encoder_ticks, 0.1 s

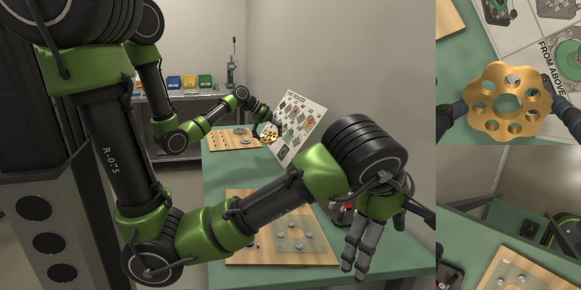R joints 14 1 127 23 -84 149, 515 -280 171, 17 -3 -98, -91 -38 -15, 126, tips 0 -75 146, 12 74 147, -12 74 147. L joints 29 3 111 39 -71 113, 565 401 118, 39 15 -91, 79 -56 25, 93, tips 0 50 145, 12 -77 146, -12 -44 147. Torso joints 691. Base. Camera 191 -540 515, 13 90 -41, 99 -16 -3
2205,2064,3492,2309,1088,3747,126,0,-75,146,12,74,147,-12,74,147,2373,2084,3306,2495,1243,3335,93,0,50,145,12,-77,146,-12,-44,147,691,0,0,2048

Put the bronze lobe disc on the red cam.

2205,2064,3492,2309,1088,3747,126,0,-75,146,12,74,147,-12,74,147,2279,2062,3332,2519,1277,3308,78,0,38,144,12,-76,146,-12,-23,145,691,0,0,2048
